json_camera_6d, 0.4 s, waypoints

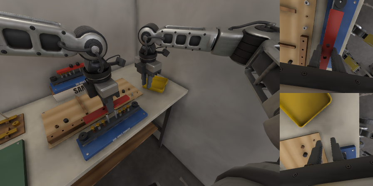R 31 -42 509, 0 74 67, 65 51 -56, 22. L -109 47 379, 0 74 67, 65 51 -57, 23. Base. Camera 387, 0 -75 -67
{"right": {"position": [0.031, -0.042, 0.509], "rotation": [0.760, -0.434, 0.484, 0.650, 0.510, -0.563], "gripper": 0.022}, "left": {"position": [-0.109, 0.047, 0.379], "rotation": [0.761, -0.433, 0.484, 0.649, 0.508, -0.566], "gripper": 0.023}, "base": [0.000, 0.000, 0.000]}

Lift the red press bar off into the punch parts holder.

{"right": {"position": [0.061, -0.036, 0.503], "rotation": [0.760, -0.432, 0.486, 0.650, 0.504, -0.568], "gripper": 0.022}, "left": {"position": [-0.159, 0.024, 0.436], "rotation": [0.761, -0.433, 0.483, 0.649, 0.508, -0.567], "gripper": 0.000}, "base": [0.000, 0.000, 0.000]}
